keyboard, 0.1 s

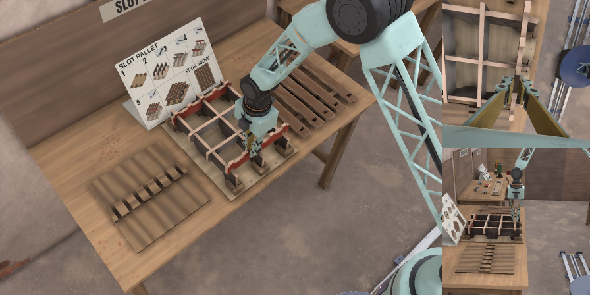R 116 1225 830, 0 100 0, 64 0 -77, 11. Base. Camera 2171, 0 83 56, 100 -1 0

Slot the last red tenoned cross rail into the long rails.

> f6 x11
